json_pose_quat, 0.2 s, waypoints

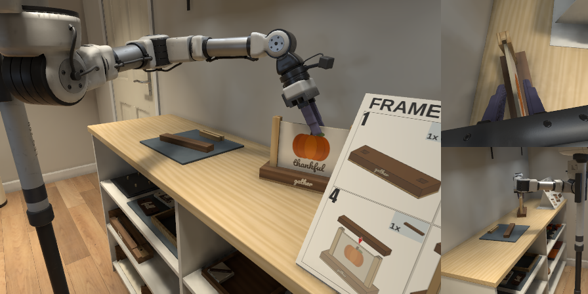R 809 -25 153, 33 -37 -87, -75 -67 0, 30. Base. Camera 395 -586 327, 27 91 -32, 96 -28 0
{"arm": {"position": [0.809, -0.025, 0.153], "rotation": [0.106, 0.883, -0.395, 0.232], "gripper": 0.030}, "base": [0.000, 0.000, 0.000]}

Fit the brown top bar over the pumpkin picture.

{"arm": {"position": [0.803, -0.019, 0.180]}}
